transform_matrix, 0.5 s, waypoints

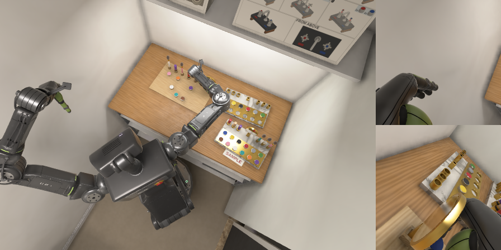R 358 -599 49, 0 0 -100, -72 -70 0, 23, tips 15 27 124, 23 64 125, 6 67 125, -10 40 61, -21 40 55. L 402 128 534, 0 0 -100, -100 0 0, 96, tips 15 12 123, 21 -106 124, 4 -106 125, -13 -107 122, -28 -104 102. Base. Camera -180 -152 1304, 28 -15 -95, -48 -88 0
right matrix: 0.695 -0.719 -0.003 0.358 -0.719 -0.695 0.003 -0.599 -0.004 0.000 -1.000 0.049; gripper: 0.023; thumb: 0.015 0.027 0.124; index: 0.023 0.064 0.125; middle: 0.006 0.067 0.125; ring: -0.010 0.040 0.061; little: -0.021 0.040 0.055
left matrix: -0.004 -1.000 -0.001 0.402 -1.000 0.004 -0.004 0.128 0.004 0.001 -1.000 0.534; gripper: 0.096; thumb: 0.015 0.012 0.123; index: 0.021 -0.106 0.124; middle: 0.004 -0.106 0.125; ring: -0.013 -0.107 0.122; little: -0.028 -0.104 0.102
base: 0.000 0.000 0.000

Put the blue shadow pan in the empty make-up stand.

right matrix: 0.890 -0.457 -0.003 0.307 -0.457 -0.890 0.001 -0.629 -0.003 0.000 -1.000 0.069; gripper: 0.008; thumb: 0.015 0.038 0.121; index: 0.023 0.061 0.124; middle: 0.006 0.061 0.123; ring: -0.010 0.041 0.057; little: -0.021 0.041 0.052
left matrix: 0.001 -1.000 -0.001 0.400 -1.000 -0.001 -0.001 0.129 0.001 0.001 -1.000 0.535
base: 0.000 0.000 0.001
